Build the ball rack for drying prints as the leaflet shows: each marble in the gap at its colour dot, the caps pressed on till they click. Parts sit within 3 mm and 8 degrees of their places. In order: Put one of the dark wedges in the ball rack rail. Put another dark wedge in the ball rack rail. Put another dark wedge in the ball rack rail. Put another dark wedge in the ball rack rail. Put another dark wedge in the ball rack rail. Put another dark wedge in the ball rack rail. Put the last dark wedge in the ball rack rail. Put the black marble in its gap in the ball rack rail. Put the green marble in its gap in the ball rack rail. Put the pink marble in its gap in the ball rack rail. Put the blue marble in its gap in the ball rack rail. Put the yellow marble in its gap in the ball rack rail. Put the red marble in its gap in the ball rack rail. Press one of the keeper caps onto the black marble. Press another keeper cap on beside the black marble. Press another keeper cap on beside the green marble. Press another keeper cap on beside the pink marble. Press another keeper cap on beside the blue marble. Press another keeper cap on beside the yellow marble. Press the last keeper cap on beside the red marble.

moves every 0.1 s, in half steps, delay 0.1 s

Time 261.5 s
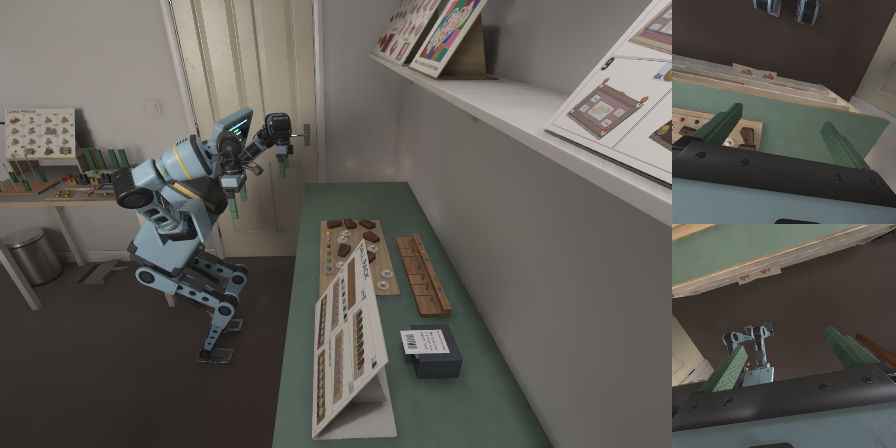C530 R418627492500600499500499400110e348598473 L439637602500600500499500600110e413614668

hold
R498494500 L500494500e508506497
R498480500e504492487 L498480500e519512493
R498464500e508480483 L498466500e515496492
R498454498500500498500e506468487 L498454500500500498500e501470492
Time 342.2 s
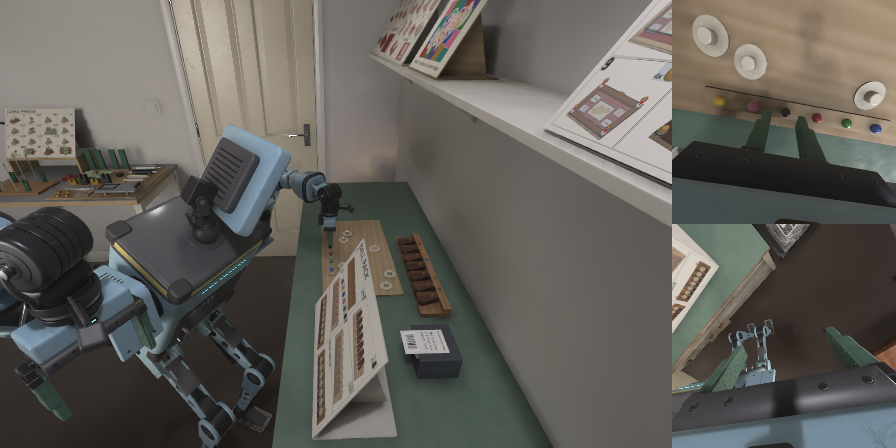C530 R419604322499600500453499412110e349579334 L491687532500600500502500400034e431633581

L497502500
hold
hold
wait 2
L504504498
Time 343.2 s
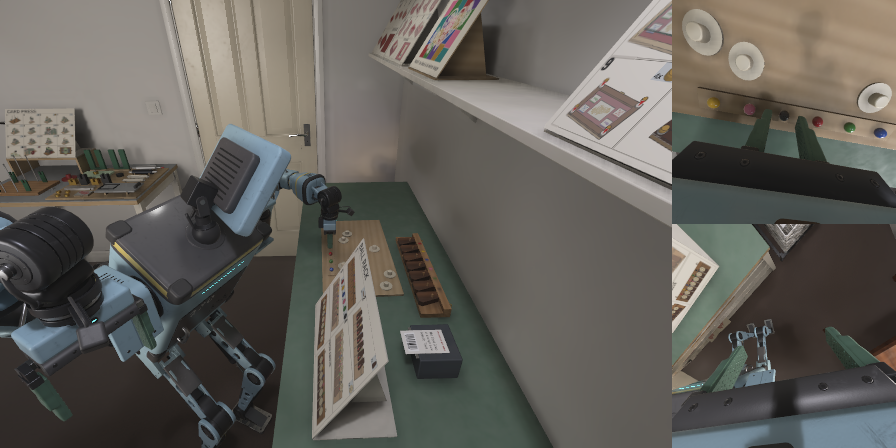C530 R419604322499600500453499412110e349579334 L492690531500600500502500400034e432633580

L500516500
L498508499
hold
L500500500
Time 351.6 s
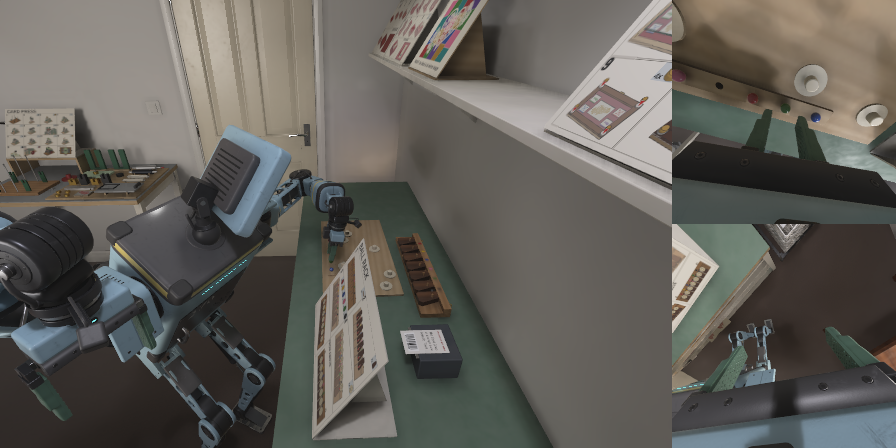C530 R419604322499600500453499412110e349580334 L492686507481598497515500401034e462638574

L503522500
L503530500
L500526500
L500516500
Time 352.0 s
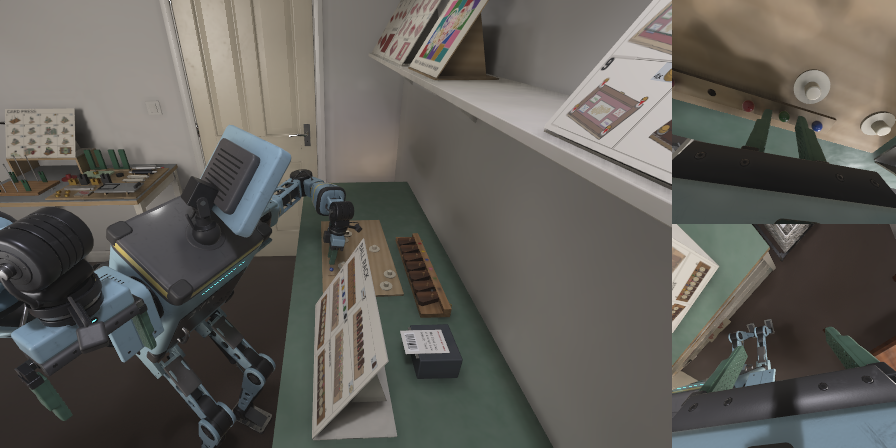C530 R419604322499600500453499412110e349580334 L492691506481598497515500401034e462638574

L500508500
L500502500
L500500500500502500466
hold
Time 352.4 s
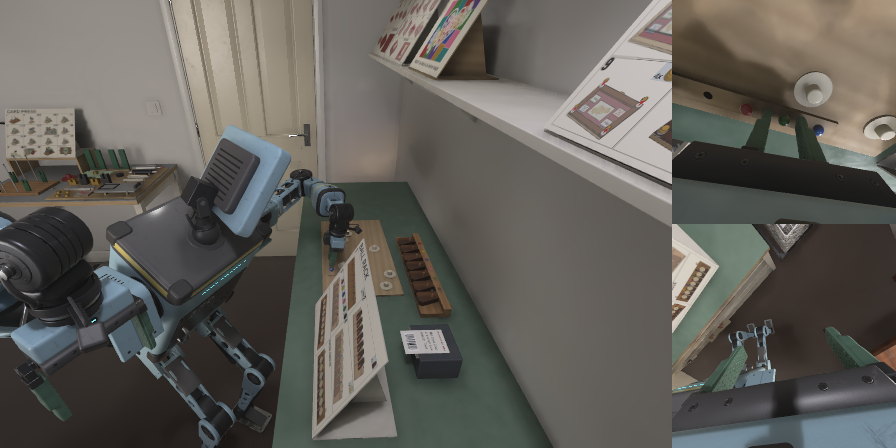C530 R419604322499600500453499412110e349580334 L492693506481598497514500401028e462638574

hold
hold
hold
hold
L500490500
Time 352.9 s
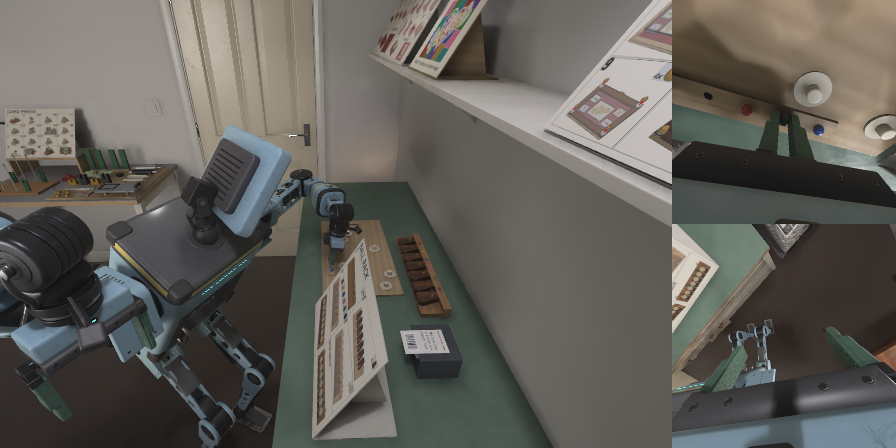C530 R419604322499600500453499412110e349580334 L492693506481598497514500401014e462638574

L501476498
L510456497501500498500
L523446493501504493500
L555452482502510484500
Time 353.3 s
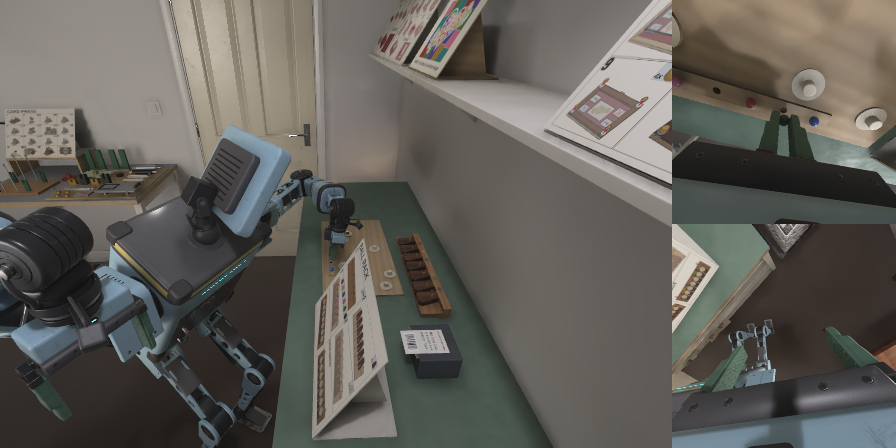C530 R419604322499600500453499412110e349580334 L494686506483598498514500401014e463638573

L585462472503516477500
L604472464502520478500
L615480460499524484500e579508447
L616490458499526492500e578504439
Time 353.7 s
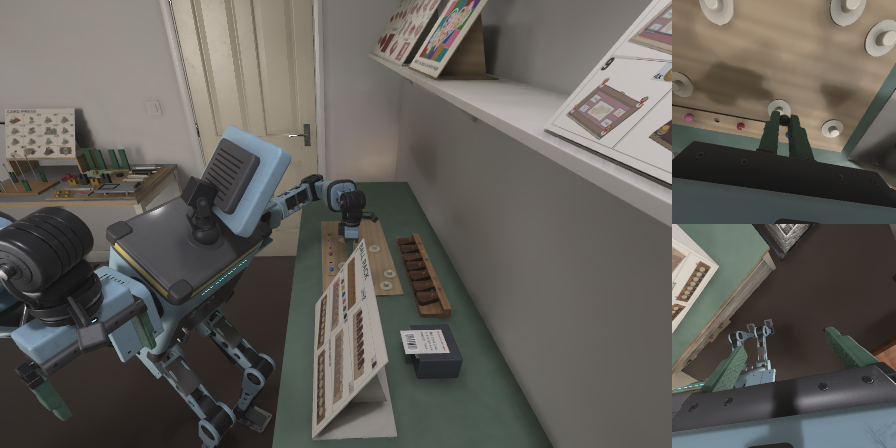C530 R419604322499600500453499412110e349580334 L513678500497600500500500400014e475640567

L619498458501526496500e576506432
L617504457501526498500e572506427
L617502457501526498500
L616502458500524497500
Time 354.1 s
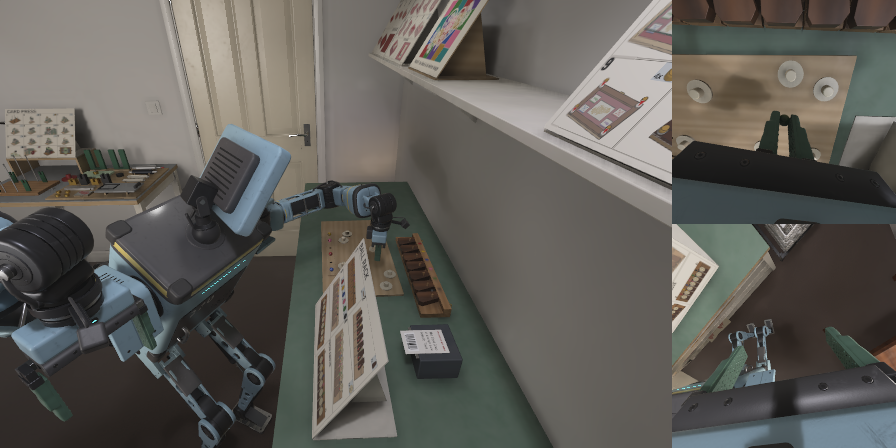C530 R419605322499600500453499412110e349579334 L538677490499600501481500402014e491641552

L615506460498524499500
L611510462500524500500
L605514463501524498500
L593520466500520497500
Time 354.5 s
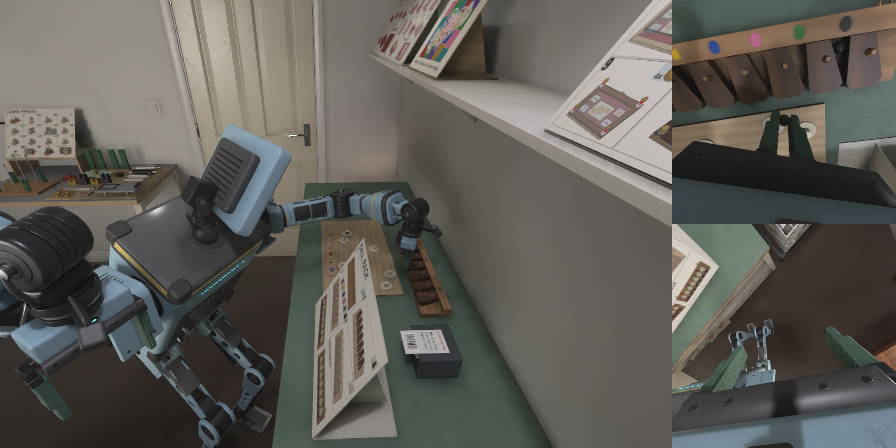C530 R419604322499600500453499412110e349579334 L563678481498600500463500407014e504642532

L580524471500518497500
L558520481500512497500
L536512490501508498500
L518506496
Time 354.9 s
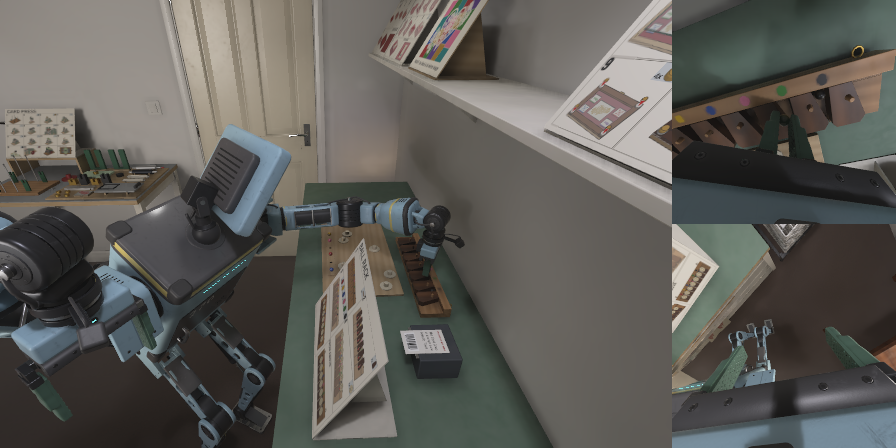C530 R419604322499600500453499412110e349579334 L579682476499600500453500412014e511640510

hold
hold
hold
hold
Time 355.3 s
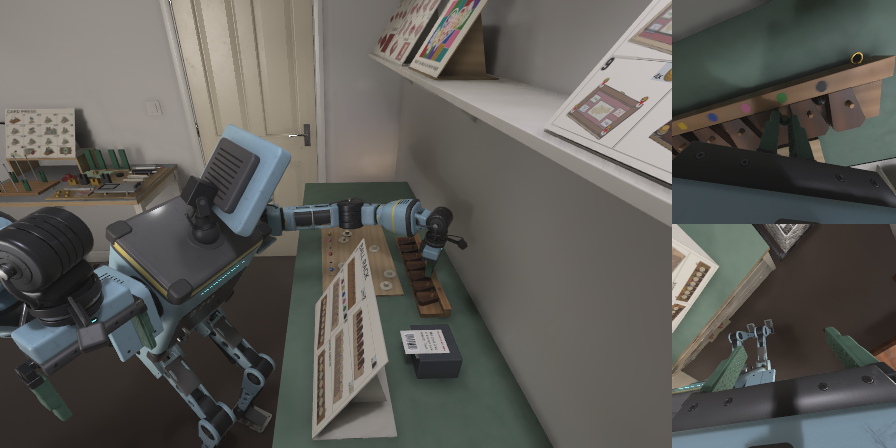C530 R419604322499600500453499412110e349579334 L579682475500600501452501412014e511640509

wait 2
L500508500498500499500
L497518500
L497522500
L500518500
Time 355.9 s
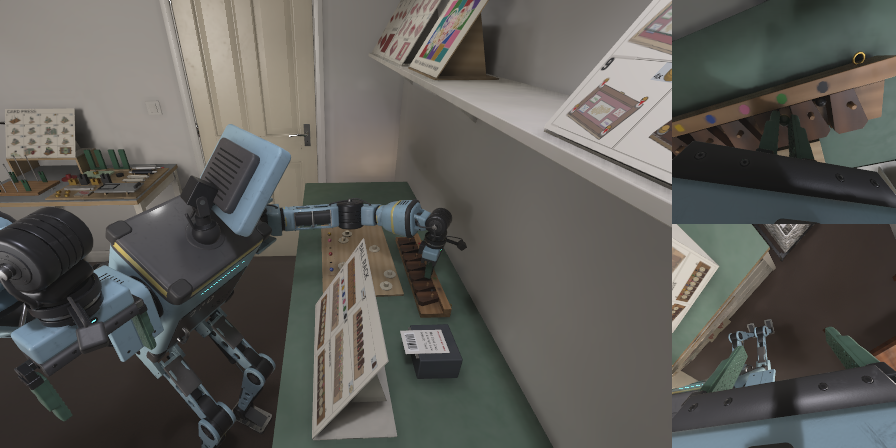C530 R419604322499600500453499412110e349579334 L579684476500600500452500412014e511641510

L500510500
L500504500500502500500
hold
hold
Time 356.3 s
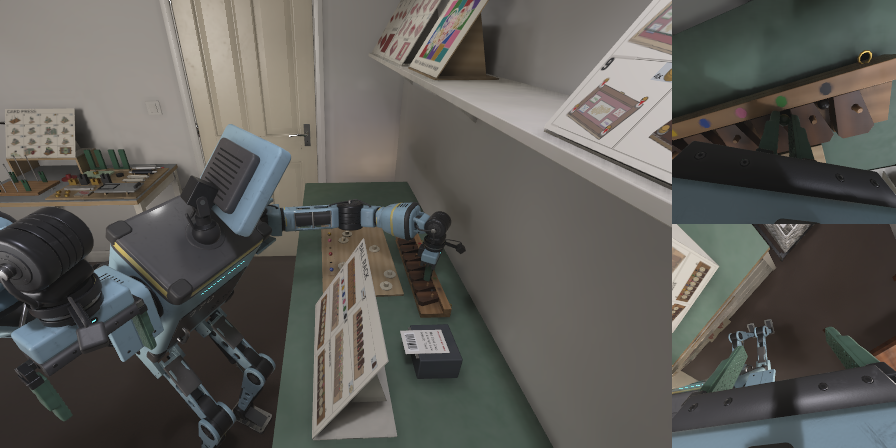C530 R419604322499600500453499412110e349579334 L579686475500600500452500412014e511643511

L500500500500500500510
L500500500500500500507
hold
hold
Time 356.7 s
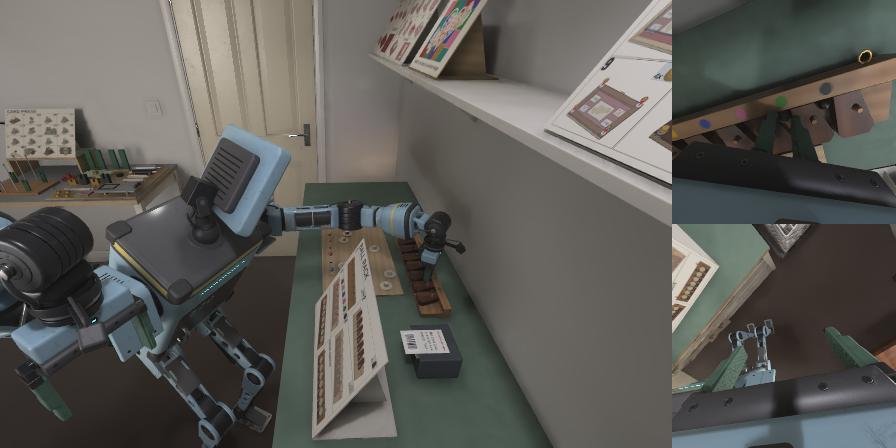C530 R419604322499600500453499412110e349579334 L579687476500600500451500413021e511643511

L500498500
L500486500
L497472500
L488462509
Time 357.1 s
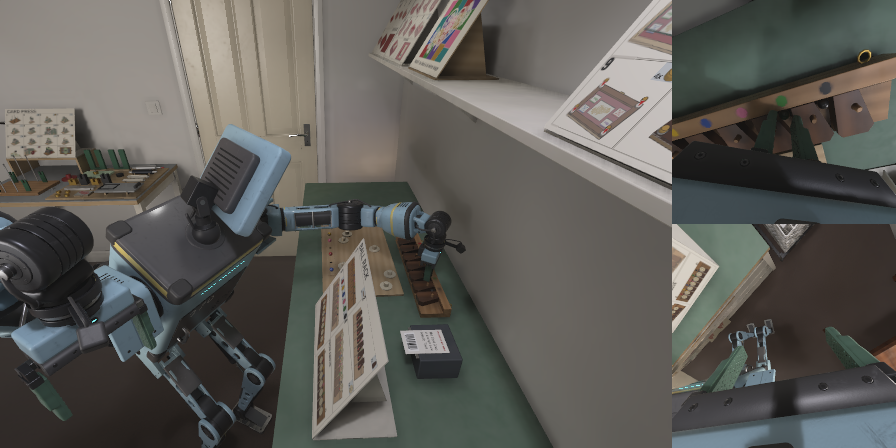C530 R419604322499600500453499412110e349579334 L579685476500600500451500413021e511642511

L474456520
L451462540
L430476557
L415486571
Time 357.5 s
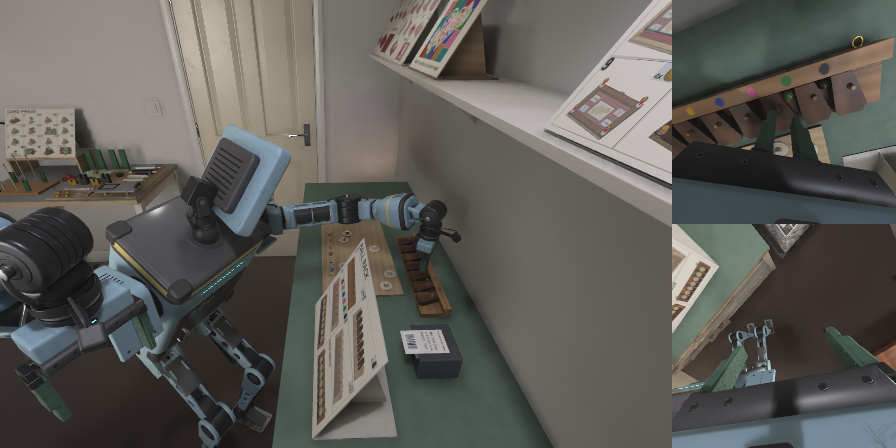C530 R419604322499600500453499412110e349579334 L573677480500600500451500413021e509640520

L403490576499498502513
L399494578e429500617
L396496581500500500500
L397498580
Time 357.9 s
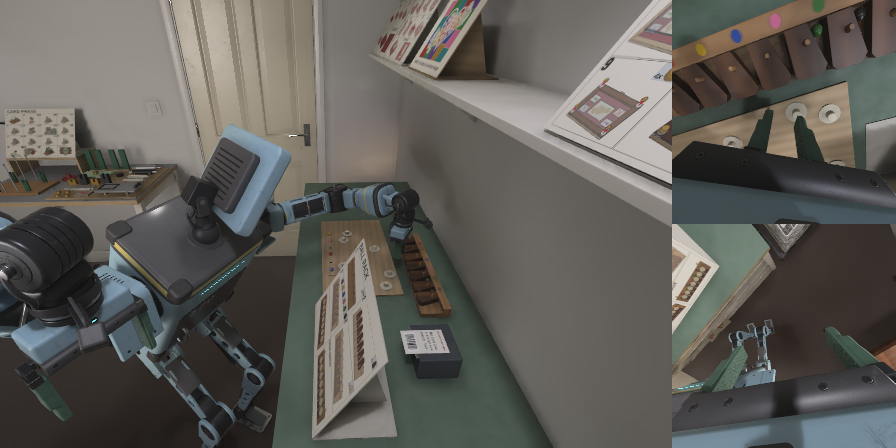C530 R419604322499600500453499412110e349579334 L553675496501600500452500412034e496641546

L396500581
L395500580
L396500579500500503500
L396502581e383490566
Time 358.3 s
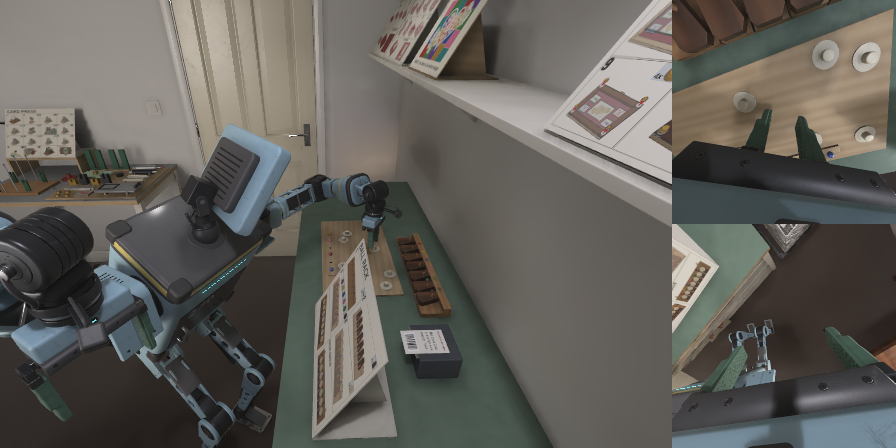C530 R419604322499600500453499412110e349579334 L527675516501600500452500412034e470639570

L397504580e376494556
L401514578e373496543
L408526573
L417536565
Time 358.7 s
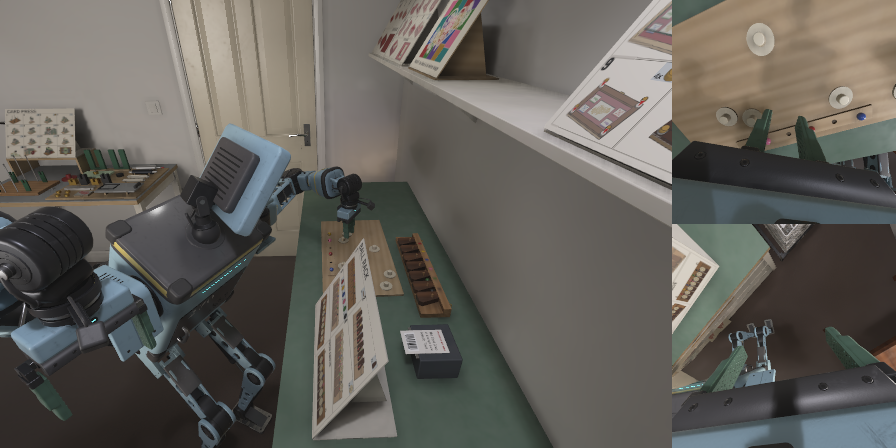C530 R419604322499600500453499412110e349579334 L508676531501600500452500412034e449638578

L430542554
L451536538e428506502
L470524522e454506500
L486512512502500501500e484500498
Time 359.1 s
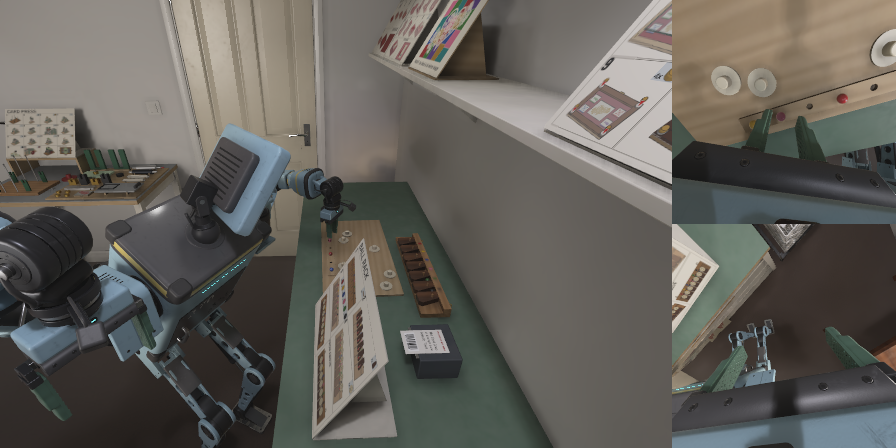C530 R419604322499600500453499412110e349579334 L493685543500600499452499412034e424637581

hold
hold
hold
hold
hold
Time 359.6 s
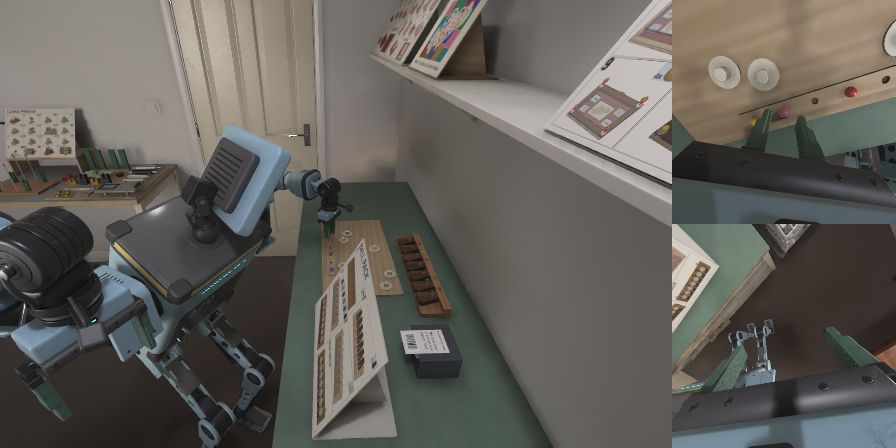C530 R419604322499600500453499412110e349579334 L491686544500600500452500412034e424637581

hold
L500506500
L499514502
L499524502
L499530502500502500500
L500526500
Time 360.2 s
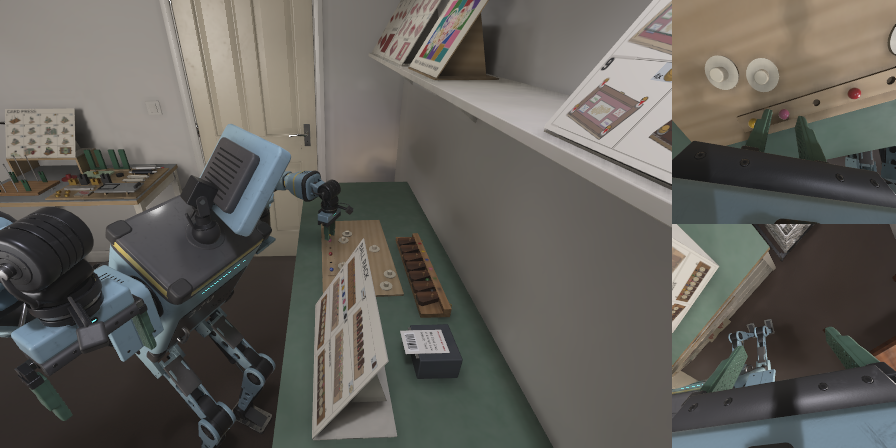C530 R419604322499600500453499412110e349579334 L491689544500600500452500412034e423637581

L500518500
hold
hold
L500500500500500500466
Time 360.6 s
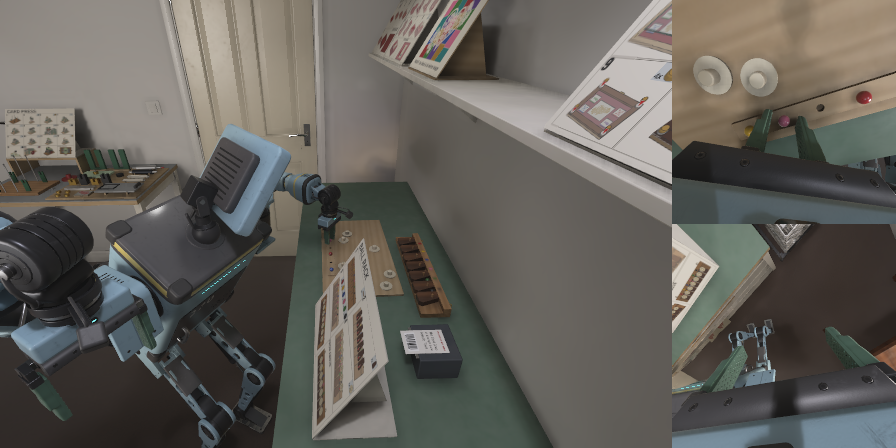C530 R419604322499600500453499412110e349579334 L491693544500600500451500413034e423637581

hold
hold
hold
hold
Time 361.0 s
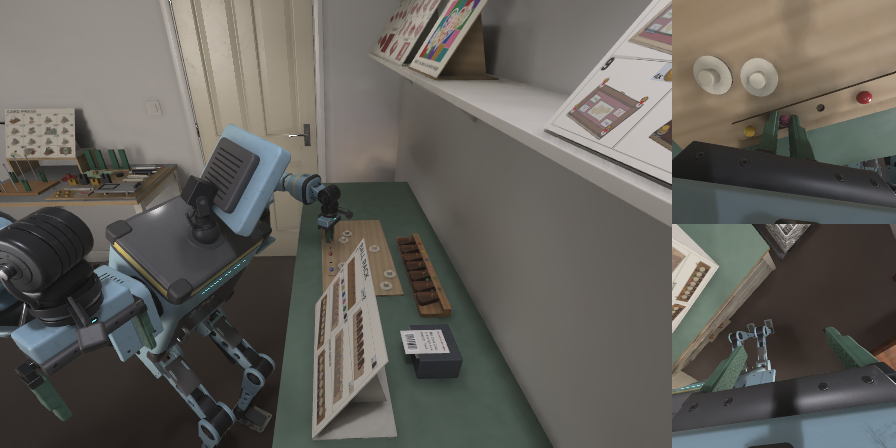C530 R419604322499600500453499412110e349579334 L491693544500600500451500413014e423637581

hold
L500488500
L500474500
L506458495e512506501
L520448488
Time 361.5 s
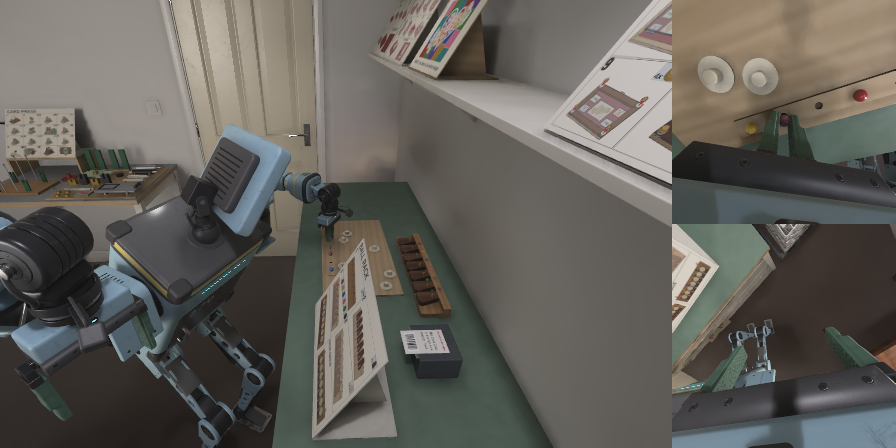C530 R419604322499600500453499412110e349579334 L491690544500600500451500413014e424637581

L546450473
L569462457
L589472445500498500500e621504485
L601480439e629510474
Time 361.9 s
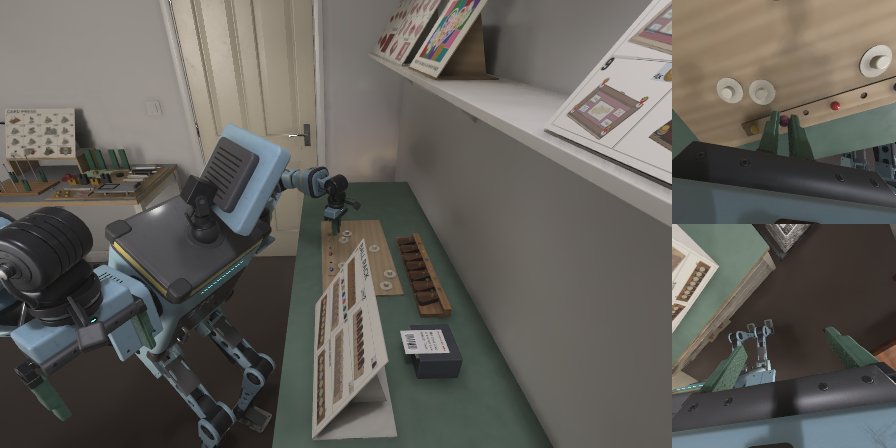C530 R419604322499600500453499412110e349579334 L500680538500600500451500413014e437636580

L606488435e627510464
L604496434e620510454
L604502434
L603502436
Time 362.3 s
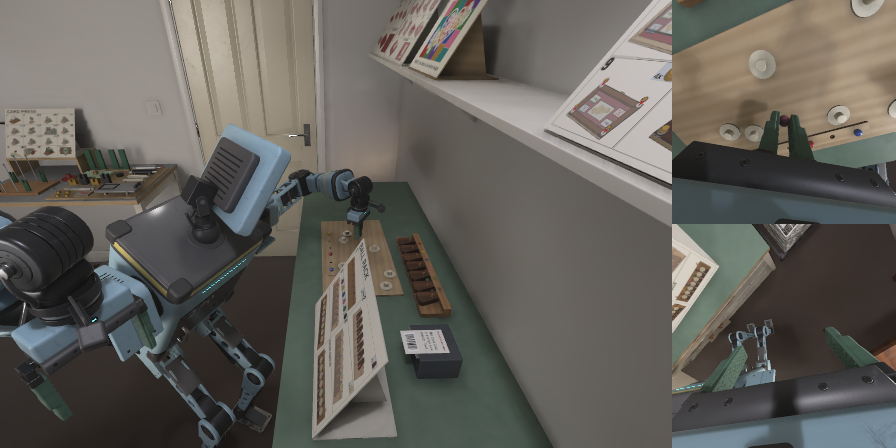C530 R419604322499600500453499412110e349579334 L525677523499600500452500412014e471639569

L605502437
L606502435
L603504436e587504413
L603506436e576500409
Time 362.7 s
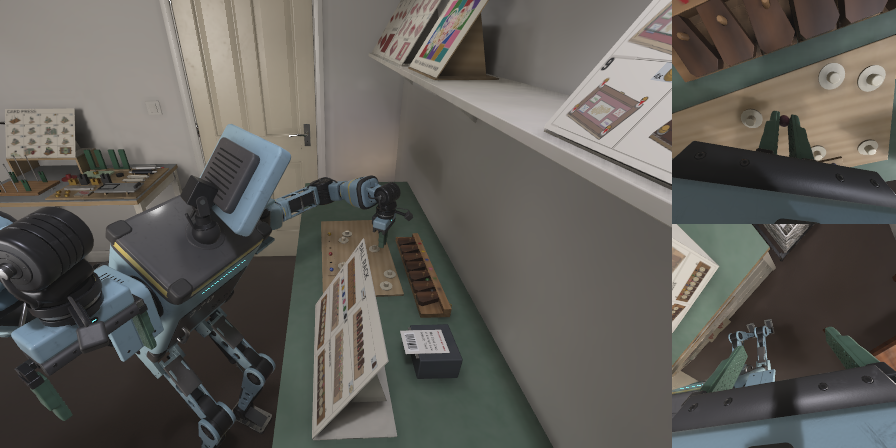C530 R419604322499600500453499412110e349579334 L545677510499600500452500412014e487642557

L601508439500500497500e570498403
L595516442
L585520449
L572520460501500498500
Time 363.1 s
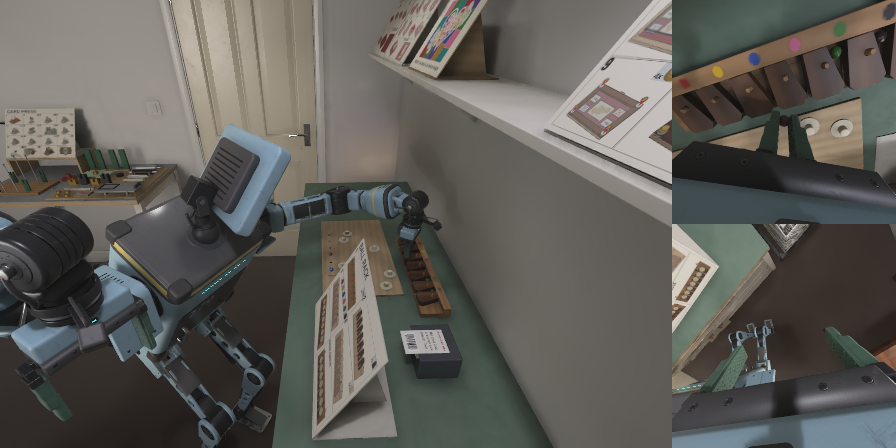C530 R419604322499600500453499412110e349579334 L567679496499600500452499412014e502642536

L551518474
L532512485
L515504497
L504500501
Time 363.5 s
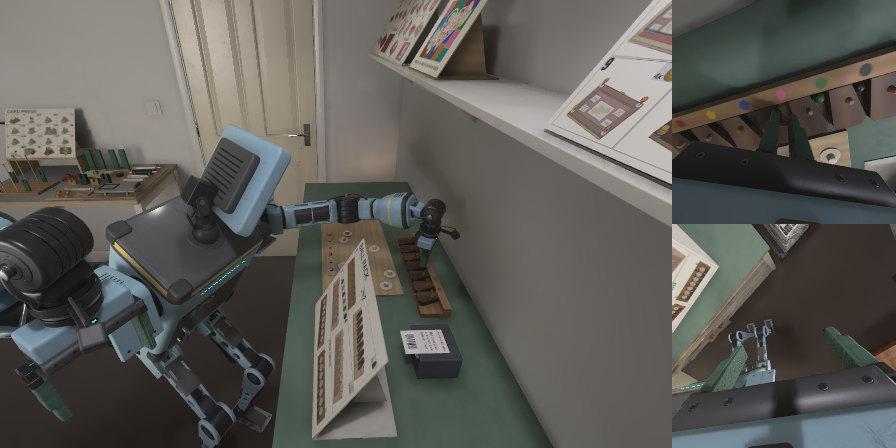C530 R419604322499600500453499412110e349579334 L578682489499600501452500412014e509641520

hold
hold
hold
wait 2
L500510500499500502500
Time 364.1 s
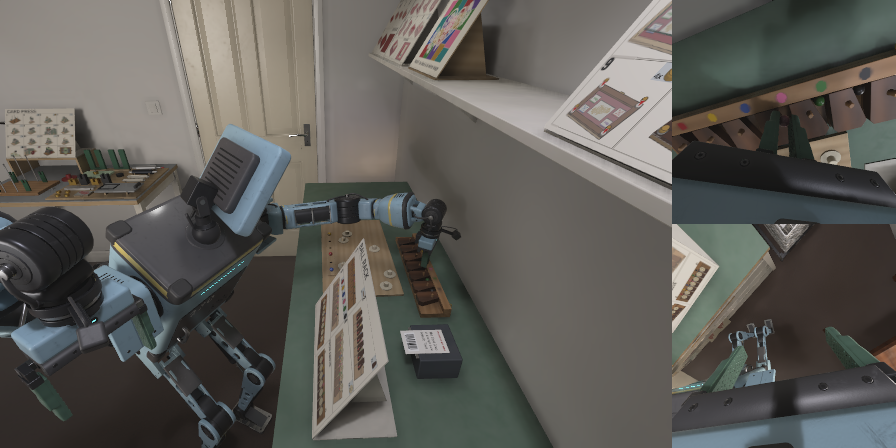C530 R419604322499600500453499412110e349579334 L579682489500600501452501412014e509641519

L500518500
L498520499
L497518500498502499500
L499512502
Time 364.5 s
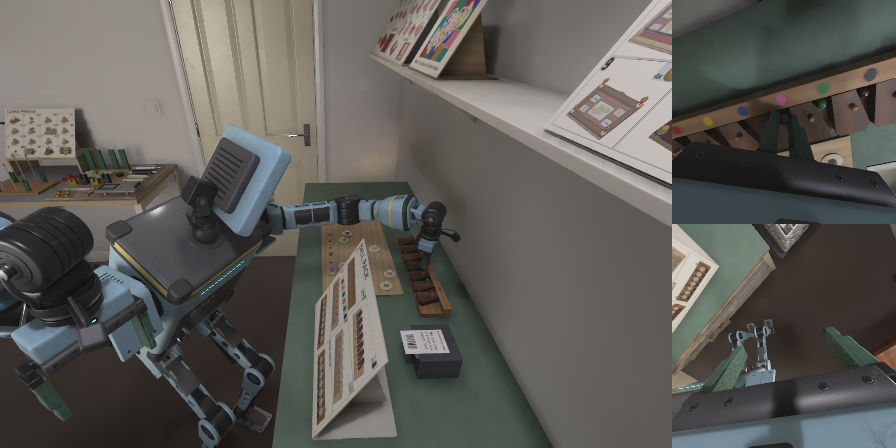C530 R419604322499600500453499412110e349579334 L579685489499600500452500412014e509642520

hold
L501500498
hold
hold
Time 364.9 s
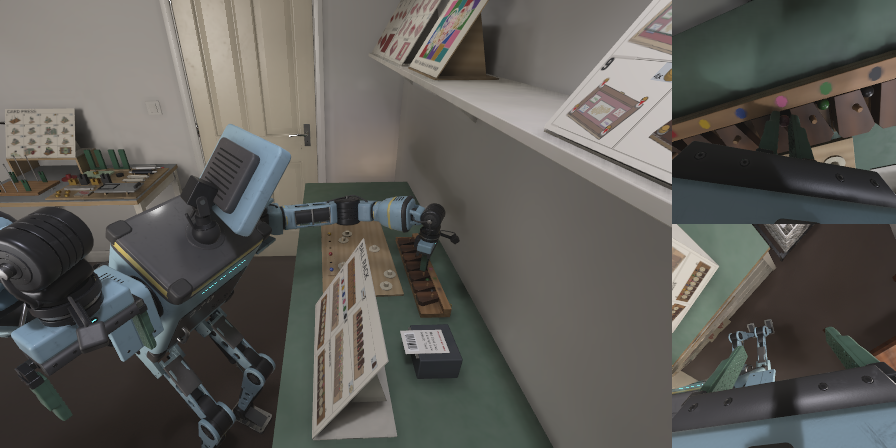C530 R419604322499600500453499412110e349579334 L579687489500600499451499413014e508643520

hold
L500500500500500500510
L500500500500500500507
hold
hold
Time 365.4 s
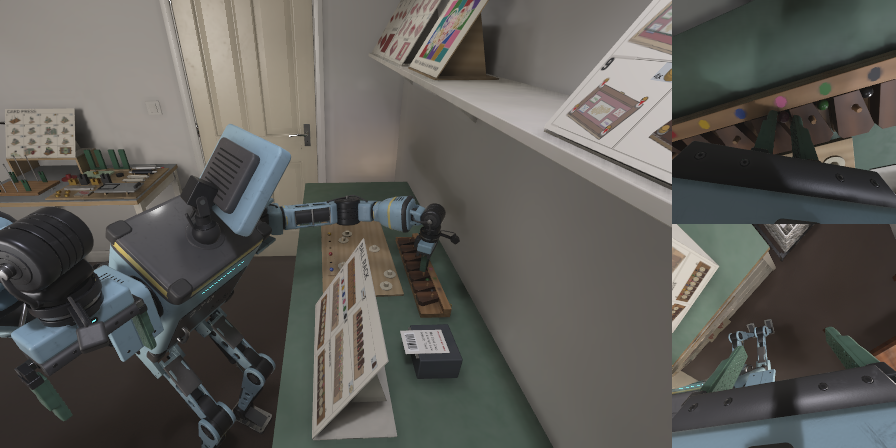C530 R419604322499600500453499412110e349579334 L579687489500600499451499413021e508643520

L500492500
L500480500
L492466501500498500500
L476456502500496500500
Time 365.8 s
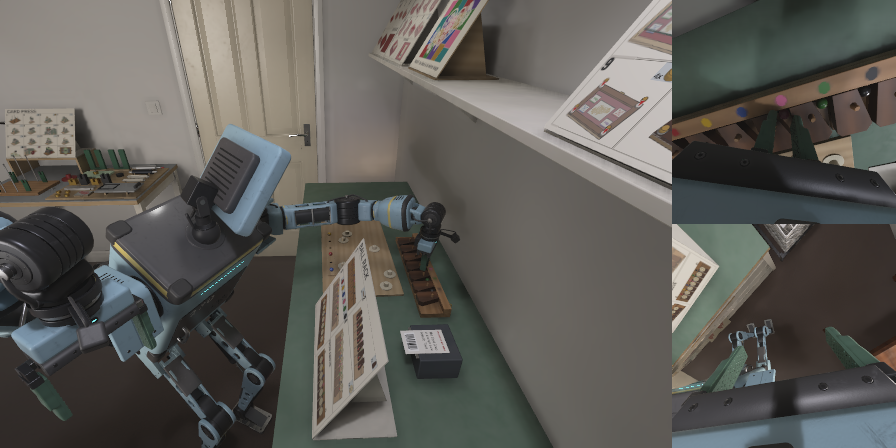C530 R419604322499600500453499412110e349579334 L579684489500600499452499413021e508641521

L452458503500492500500
L428470505503488500500
L411480507503486500500
L398488507500484500500
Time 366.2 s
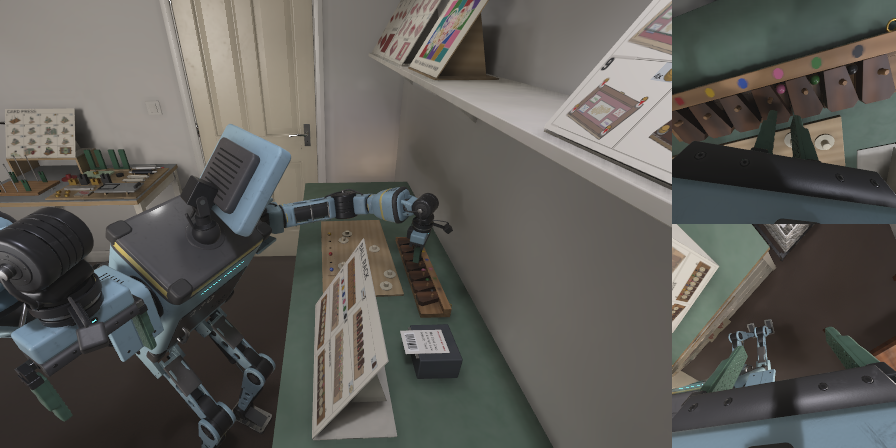C530 R419604322499600500453499412110e349579334 L569677490500600500456500410021e505641530

L385492507499482502513
L375496507499480502500
L371498506499480502500e446490572
L368500507500480503500
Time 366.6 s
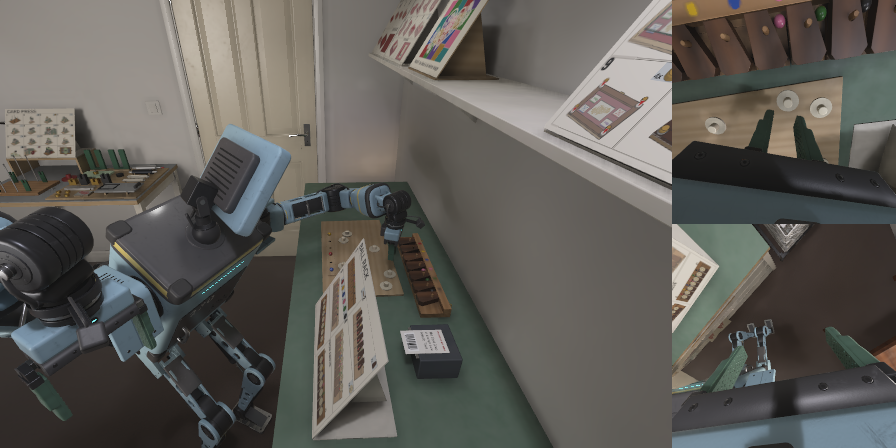C530 R419604322499600500453499412110e349579334 L541675491501600500470500405034e492641551

L367502505500478503500
L369514505499480507500
L375528507502482514500
L388538507501484521500
